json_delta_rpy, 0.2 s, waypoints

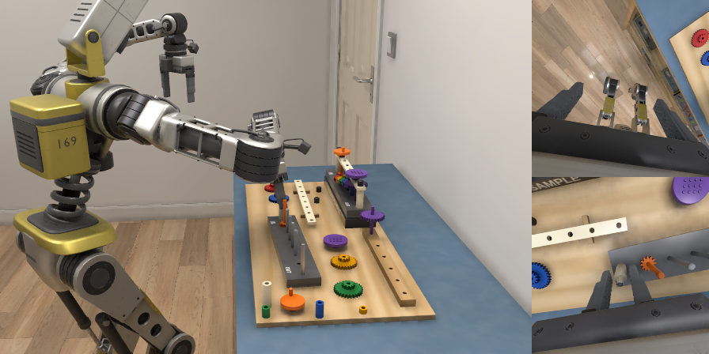R 359 -340 81, 14 -12 -98, -61 -79 1, 28. L 387 116 290, 0 0 -100, 0 -100 0, 110. Base. Camera -598 -1260 610, 66 67 -33, 71 -70 -1

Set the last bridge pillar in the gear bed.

{"right": {"position": {"x": 0.0, "y": 0.0, "z": 8.0}}}
